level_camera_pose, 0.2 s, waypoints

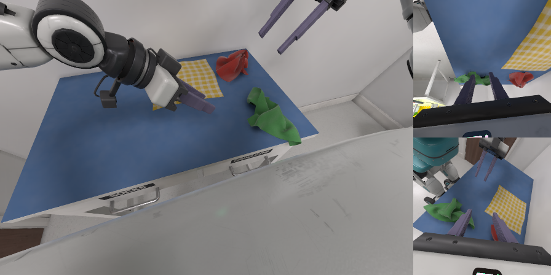R 180 184 428, -61 75 -25, -59 -21 78, 63. L -6 269 277, 60 74 30, -50 5 86, 41. Base. Head -19 58. Camera 1140, 0 85 53, 100 0 0
R545546357439575475441479578063 L499567319560574530450505586041 B500500500 E500500

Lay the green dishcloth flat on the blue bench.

R547545357434570473448484584063 L506570320563573528456503590041
